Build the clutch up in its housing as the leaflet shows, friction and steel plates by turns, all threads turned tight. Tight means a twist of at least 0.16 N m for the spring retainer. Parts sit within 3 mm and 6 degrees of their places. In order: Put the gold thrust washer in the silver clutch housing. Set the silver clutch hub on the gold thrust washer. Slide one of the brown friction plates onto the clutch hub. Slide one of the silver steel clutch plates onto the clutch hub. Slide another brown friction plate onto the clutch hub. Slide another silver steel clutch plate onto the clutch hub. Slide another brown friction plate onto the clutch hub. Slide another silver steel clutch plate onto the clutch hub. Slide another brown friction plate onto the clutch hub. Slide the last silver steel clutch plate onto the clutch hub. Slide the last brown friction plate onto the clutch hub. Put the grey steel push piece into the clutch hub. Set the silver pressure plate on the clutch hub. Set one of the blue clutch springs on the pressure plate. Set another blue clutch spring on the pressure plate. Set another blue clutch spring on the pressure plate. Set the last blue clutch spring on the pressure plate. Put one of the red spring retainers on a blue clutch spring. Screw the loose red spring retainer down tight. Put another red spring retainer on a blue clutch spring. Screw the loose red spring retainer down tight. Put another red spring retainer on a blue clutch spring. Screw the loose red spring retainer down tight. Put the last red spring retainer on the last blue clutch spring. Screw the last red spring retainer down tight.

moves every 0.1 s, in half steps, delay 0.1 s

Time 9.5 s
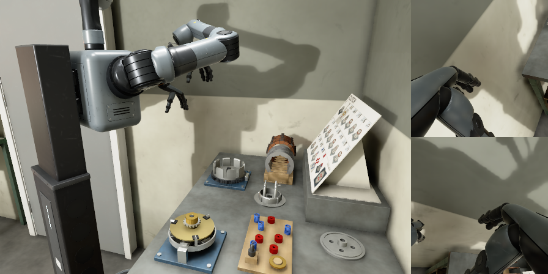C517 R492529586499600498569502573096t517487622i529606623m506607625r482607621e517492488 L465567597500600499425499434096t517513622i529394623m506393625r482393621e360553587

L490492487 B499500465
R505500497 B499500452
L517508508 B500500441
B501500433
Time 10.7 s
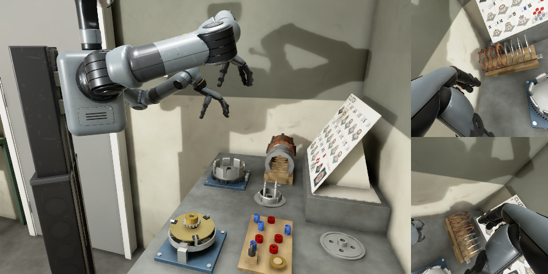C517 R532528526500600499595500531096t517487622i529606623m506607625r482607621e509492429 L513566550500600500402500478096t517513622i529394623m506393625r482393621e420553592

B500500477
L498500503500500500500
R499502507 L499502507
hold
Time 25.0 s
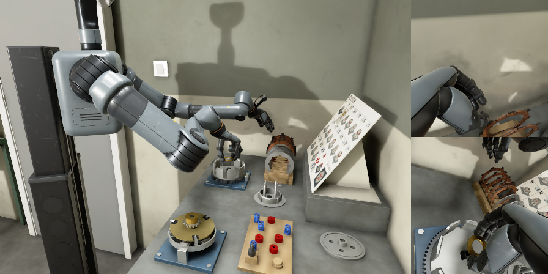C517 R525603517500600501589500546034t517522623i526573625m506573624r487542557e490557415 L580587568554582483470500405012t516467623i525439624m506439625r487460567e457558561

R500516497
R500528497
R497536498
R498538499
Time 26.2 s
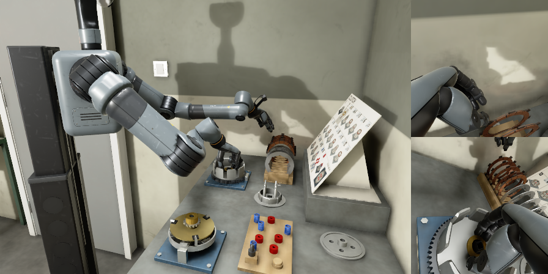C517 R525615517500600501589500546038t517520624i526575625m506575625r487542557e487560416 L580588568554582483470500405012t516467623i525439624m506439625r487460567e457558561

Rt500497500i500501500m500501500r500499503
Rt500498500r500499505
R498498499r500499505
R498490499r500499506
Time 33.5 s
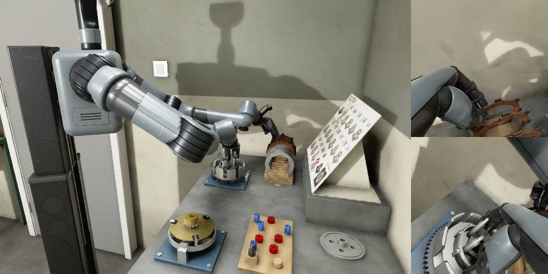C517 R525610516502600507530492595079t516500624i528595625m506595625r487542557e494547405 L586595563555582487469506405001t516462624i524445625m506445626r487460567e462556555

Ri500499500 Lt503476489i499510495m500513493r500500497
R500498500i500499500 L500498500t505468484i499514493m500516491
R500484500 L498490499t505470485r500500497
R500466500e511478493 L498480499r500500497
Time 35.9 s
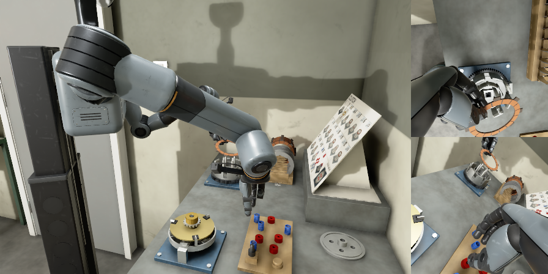C517 R530598409501600501519499598026t517526624i525568625m506568624r487540567e460500360 L521588530528535410511406467000t516459623i524445624m506446624r486458556e426579558

R504534424
R504532460497498500500
R501520486
R500506497
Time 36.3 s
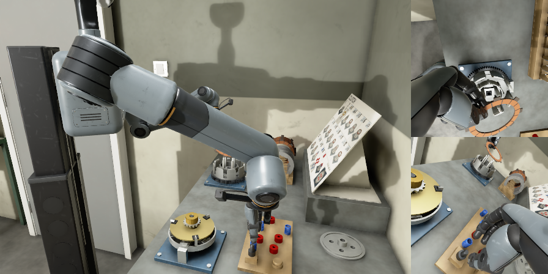C517 R531605395500600500517500599026t517526624i525568625m506568624r487540567e461504359 L521589530527534410511406468000t516459623i524445624m506446624r486458556e426579559

hold
hold
L504512498508502496500e496494517
L507528498515506494500e491488531
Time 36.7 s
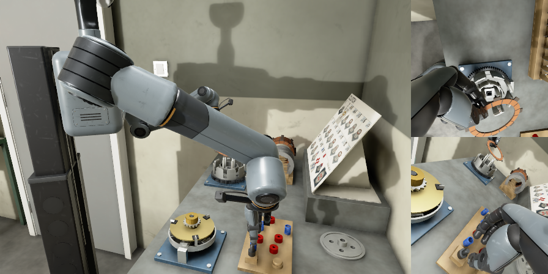C517 R531605395500600500517500599026t517526624i525568625m506568624r487540567e461504359 L521589530527535410511406467000t516459623i524445624m506446624r486458556e426579559

L503544500512504494500e487492523
L502550501505502497500
L500544500
L500532500t504478491i499512495m500511494
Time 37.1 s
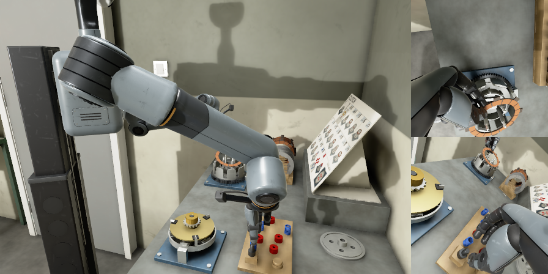C517 R531605395500600500517500599026t517526624i525568625m506568624r487540567e461504359 L522599530526540412506409460000t516459623i524445624m506446624r486458556e423578563

L500520500t501492497i500504498m500504498
Lt500501500i500499500m500499500
Lt500501500i500499500m500499500
L497500500t500501500i500498500m500498500
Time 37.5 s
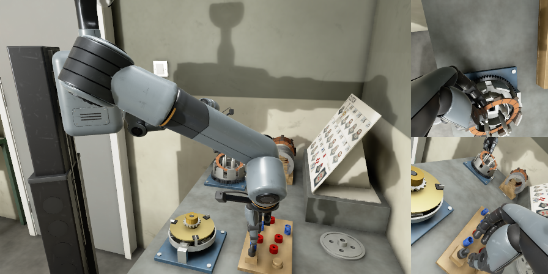C517 R531605395500600500517500599026t517526624i525568625m506568624r487540567e461504359 L522602530526540412506409460000t516461623i524444624m506445625r486458556e422578562

Lt500502500i500498500m500498500
Lt500504500i500495500m500495500r500501502
Lt500505500r500501505
Li500498500r500502506
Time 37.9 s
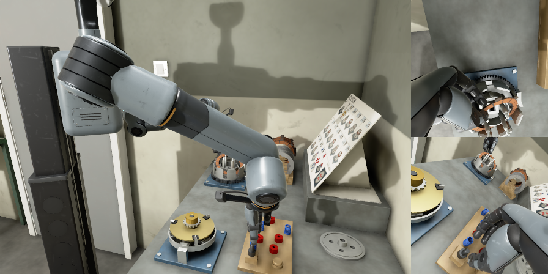C517 R531605395500600500517500599026t517526624i525568625m506568624r487540567e461504359 L522602530526540412506409460007t516464623i525440624m506441625r487458558e422578562

Lr500501506
Ri500501500 Lr500501505
Rt500496501i501506502m500496498 Lr500500504
Rt500484502i502518503m500484487
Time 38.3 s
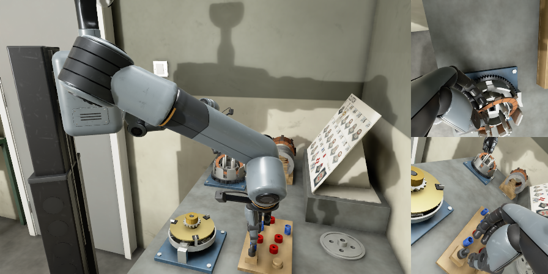C517 R531605395500600500517500599026t517525624i525568625m506568624r487540567e461504359 L522602530526540412506409460011t516467623i525439624m506439625r487460565e422578562

Rt500472501i503529501m500477470 Lm500499499
Rt501470498i503528498m500482459
Rt500476496i502519496m500492466 Lm500499500
Rm500498484
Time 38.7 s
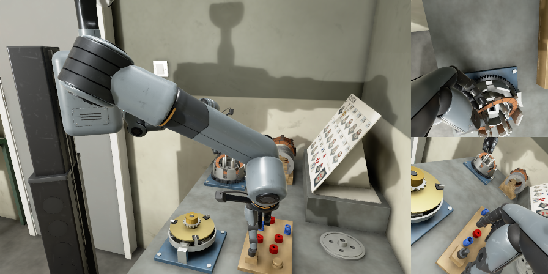C517 R531605395500600500517500599059t517496625i528600626m506544587r487540567e461504359 L522602530526540412506409460011t516467623i525439624m506439624r487460567e422578562

Rm500499494 Lm500499501
Rm500500497
hold
hold
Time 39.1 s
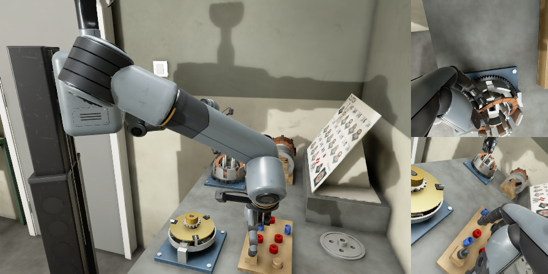C517 R531605395500600500517500599069t517487622i529602625m506544575r487540567e461504359 L522602530526540412506409460011t516467623i525439624m506439624r487460567e422578562

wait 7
Rt500509502i500498501 L496492517
Rt500515502i499493501 L494482533503500500500m500498500
Rt500517501i499489500 L502472532513500493500m500499500
Rt500512500i499490499 L519466518525500484500m500501500
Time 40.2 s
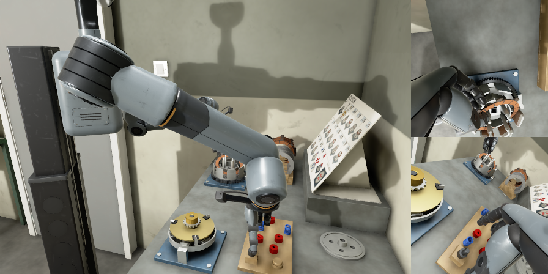C517 R531606395500600500517500599060t517495623i528600625m506544575r487540567e461504359 L521600533526541413506409459012t516467623i525439624m506438625r487460567e422578564

Rt500511500i499491499 L546466491541502477500
Rt500513500i499489500 L570466461556502468500
Rt500515500i499487500 L581470447563502463500
Ri499488500 L582474442561502462500
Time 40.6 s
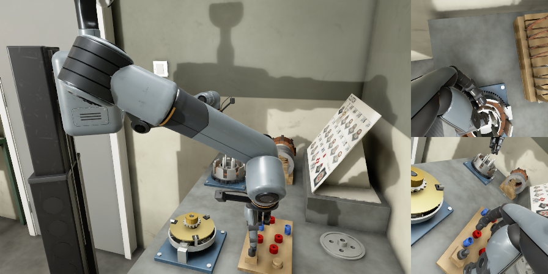C517 R531605395500600500517500599037t517511624i527586625m506544575r487540567e461504359 L530594533533560427492425435011t516467623i525439624m506439625r487460567e428575566

Rt500508500i499488500 L579482443561502462500
Rt500506500i499490500 L578488444562502460500
Rt500503499i499493499m500500499r500500499 L575494447560502463500
Rt500498500i500499500m500501500 L570500451553502466500e563474463
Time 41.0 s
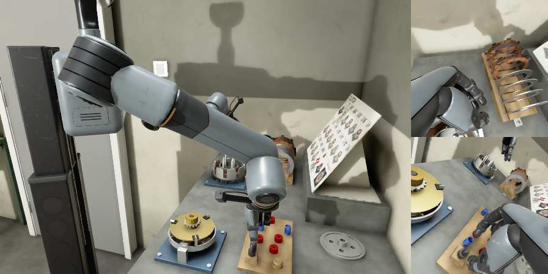C517 R531605395500600500517500599017t517523624i526570625m506544575r487540567e461504359 L548590522551575458474466409011t516467623i525439624m506439625r487460567e442570562

Rt500500499i500498500m500501500 L556508462538500474500e548478469
Rt501512498i499488497m500500498r500500498 L539514477520500485500
Rt500501500i500499500m500499500r500500501 L520510491508500493500
Rt500503500i500497500r500500501
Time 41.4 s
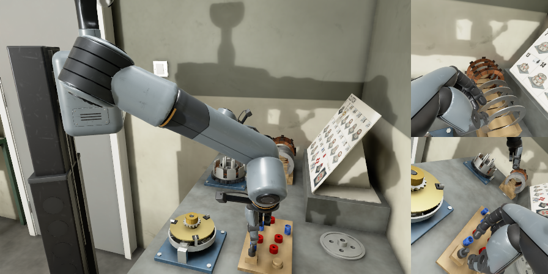C517 R531606395500600500517500599012t517526623i525565624m506544574r487540566e461504359 L561592514564574479470499405011t516467623i525439624m506439625r487460567e452566555

Rt500496501i501506502 L500500500
Rt500498501
L501502498
L511514493503502500500
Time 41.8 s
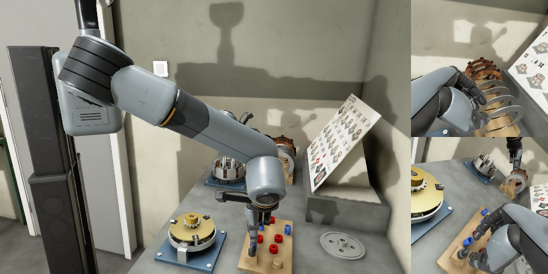C517 R531605395500600500517500599012t517526623i525566625m506543575r487540567e461504359 L562592514565573480470500404011t516467623i525439624m506439625r487460567e453566554

L520524491
L523528490
L521524493501500498500t500499500i500502500m500503500
L512514497t500496500i500504500m500505500
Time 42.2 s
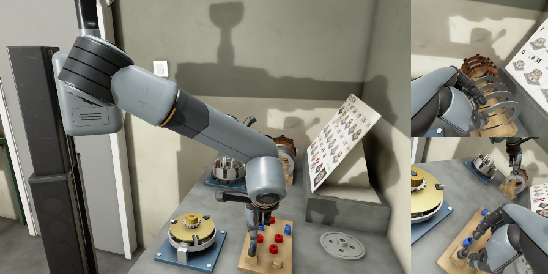C517 R531605395500600500517500599013t517526624i525567625m506543575r487540567e461504359 L565597512565574480470501405011t516467623i525439624m506439625r487460567e455565551

L506506499i500504500m500505500
Li500504500m500505500
Lt500497500i500504500m500505500
Lt500497500i500505500m500504500
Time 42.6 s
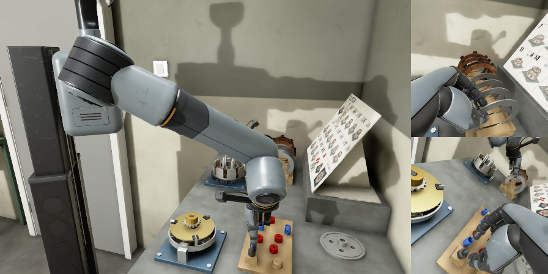C517 R531605395500600500517500599013t517526624i525567625m506543575r487540567e461504359 L567599511565573481470502405002t516463623i524444625m506445625r487460567e456565549

Lt500498500m500501499
L500498500t502490497i500504498m500506497r500500499
L500492500t503479491i499509495m500511493r500500497
L500480500t504470485i499514493m500516491
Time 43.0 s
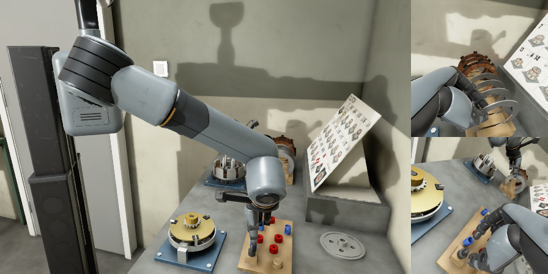C517 R531605395500600500517500599013t517526624i525567625m506543575r487540567e461504359 L567599512565573481470502405000t516462623i524447625m506446625r487460566e456565549

L498468499t504472486r500500497
L496458499497500500500r500500497
L483452509487498507500r500500497e497496520
L465450521475494516500r500500497e488502528
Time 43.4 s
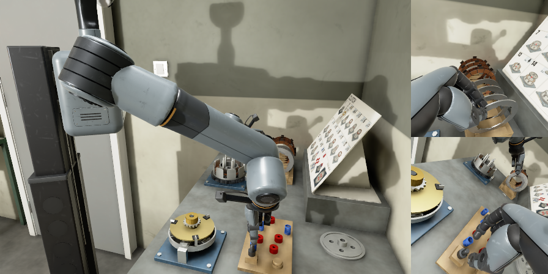C517 R531605395500600500517500599013t517526624i525567625m506543575r487540567e461504359 L567592511565573480470501405000t516460622i524447624m506447624r487460563e456564550

L442462531459490523500e468518528
L423476536445488530500i499515493r500499497e453530524
L412488537437486534500e445536515
L409494535437484534500e442538505
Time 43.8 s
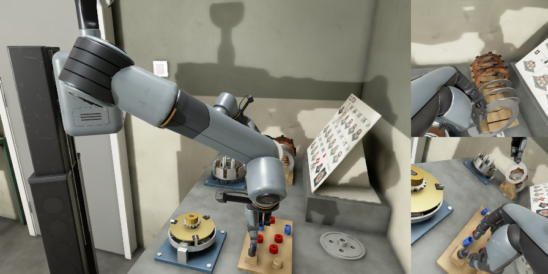C517 R531606395500600500517500599013t517526624i525567625m506543575r487540567e461504359 L555584517555575462478470407000t516459622i524446624m506448624r487459559e450568556

L408498532437484537500r500499499e443536495
L409500530437486537500
L412508530440488534500
L419516528444488532500e443528491
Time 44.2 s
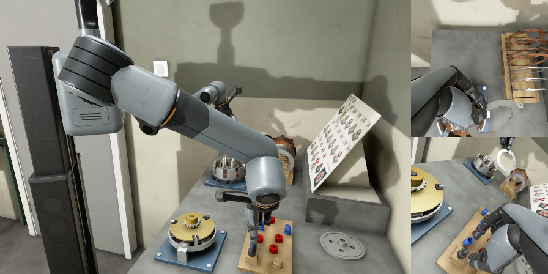C517 R531605395500600500517500599013t517526624i525567625m506543575r487540567e461504359 L535583523543563435501428431000t516459622i524447624m506448624r487458557e437576555

L437516521457490525500e456514511
L458512515472494516500e467504522
L478508508485498509500e483500515
Le498500506
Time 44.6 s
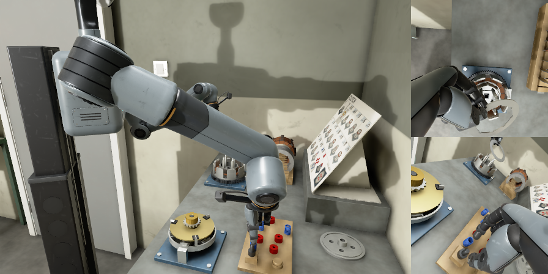C517 R531605395500600500517500599013t517526624i525567625m506543575r487540567e461504359 L521585528539546420520411458000t516459622i524446624m506448624r487458557e426579557

hold
hold
L501518498508502496500
L500538497516502492500
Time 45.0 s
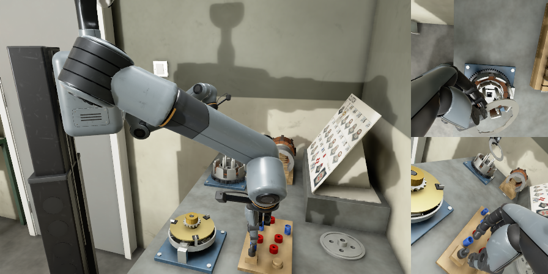C517 R531605395500600500517500599013t517526624i525567625m506543575r487540567e461504359 L521586528538546420520411458000t516459622i524447624m506448624r487458557e426580557

L498552499513502493500
L498556499
L500552500501500498500
L500540500
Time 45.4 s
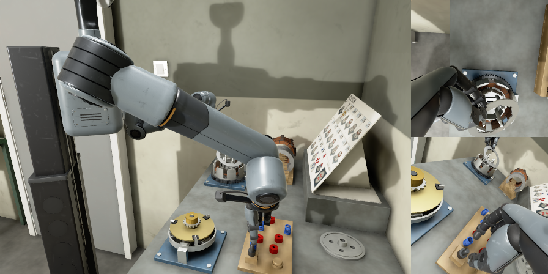C517 R531605395500600500517500599013t517526624i525567625m506543575r487540567e461504359 L521596527539551423516414451000t516459622i524447624m506448624r487458557e422581558

L498524503
L496510505t503479491i499512495m500511494r500499499
Lt501493497i500504498m500504498r500500499
Lt500501500i500499500m500499500r500501500
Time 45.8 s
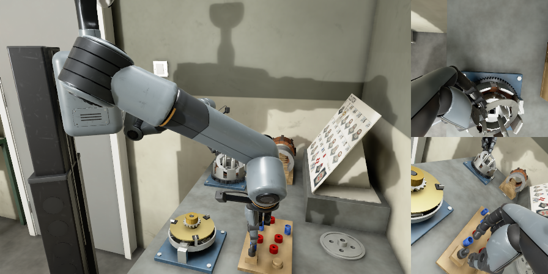C517 R531605395500600500517500599013t517526624i525567625m506543575r487540567e461504359 L521602528539551423516414451000t516459622i524446624m506448624r487458557e419581557

L500498503t500501500i500499500r500501501
Lt500501500i500498500m500498500
Lt500502500i500498500m500498500
Lt500505500i500495500m500494500r500500501
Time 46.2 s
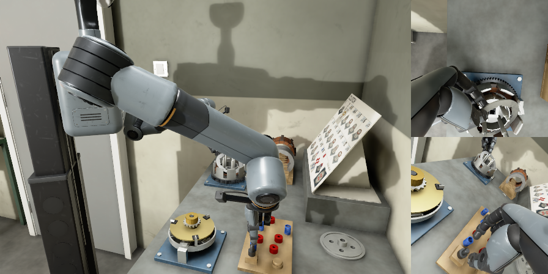C517 R531605395500600500517500599013t517526624i525567625m506543575r487540567e461504359 L521602528539551423516414451001t516462623i524444624m506446625r487458557e419581557

Lm500494500r500501505
Lr500501505
Lt500502501r500501506
Lr500500505
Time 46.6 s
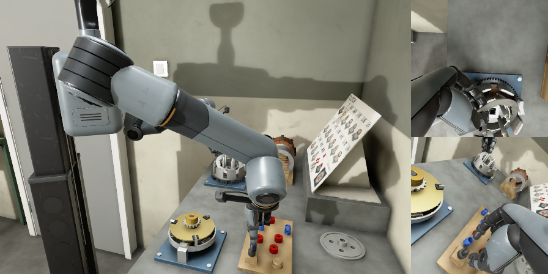C517 R531605395500600500517500599013t517526624i525567625m506543575r487540567e461504359 L521602528539551423516414451011t516466623i525439625m506439625r487459561e419581557

hold
Lr500500502
hold
hold
L492490514
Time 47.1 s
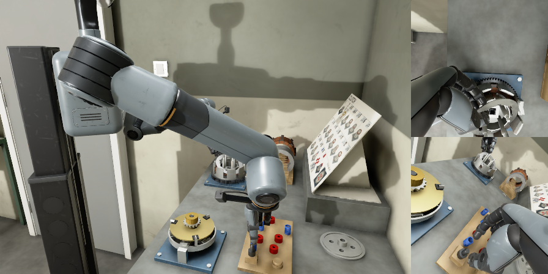C517 R531605395500600500517500599013t517526624i525567625m506543575r487540567e461504359 L521602528539551423516414451013t516468624i525439625m506439625r487460566e419581557

L486478530501500498500i500499500
L501468544511504496500i500499500
L526462551522508492500i500500501
L565458550540512486500i500501500e559462545
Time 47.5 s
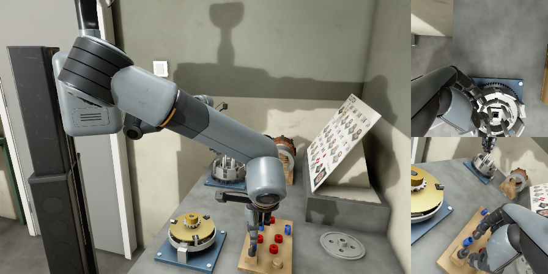C517 R531605395500600500517500599013t517526624i525567625m506543575r487540567e461504359 L520597536539554426513417446013t516468624i525438625m506439625r487460566e421579562

L602458543555516480500i500501500e582450545
L620460542563518476500e592444535
L623466542564518474500e587444523
L623472542565518473500e577444513
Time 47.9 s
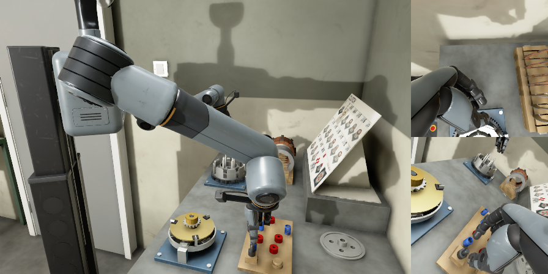C517 R531606395500600500517500599013t517526624i525567625m506543575r487540567e461504359 L542589546541574447494444417012t516468624i525439625m506439625r487460566e440567570

L623478542565518473500e572446503
L617484539562518473500e563452494
L607492536558516475500e555460485
L581504524541510481500e541472481
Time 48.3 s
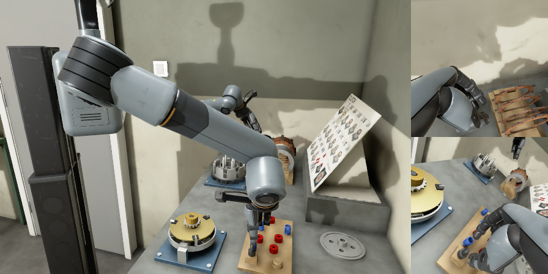C517 R531605395500600500517500599013t517526624i525567625m506543575r487540567e461504359 L565586554549583474476484404012t516468624i525439625m506439625r487460566e451559570

L551514510522506489500
L523510503
L506504499502500497500
hold
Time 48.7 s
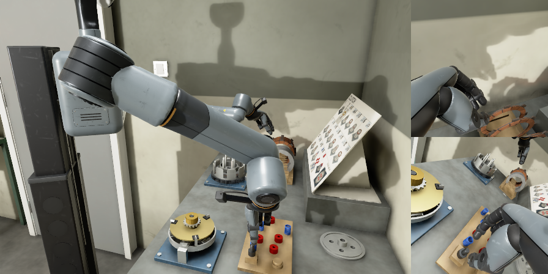C517 R531606395500600500517500599013t517526624i525567625m506543575r487540567e461504359 L578587558554583488470506405012t516468624i525439625m506439625r487460566e458554566

hold
hold
hold
L510516497500502500500
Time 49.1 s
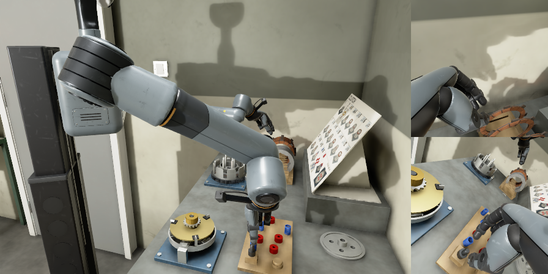C517 R531605395500600500517500599013t517526624i525567625m506543575r487540567e461504359 L578587558555583488471506405012t516468624i525439625m506439625r487460566e458554566

L522532495
L527536496
L522530495t500496500i500503500m500503500
L512518497t500494500i499506500m500505500
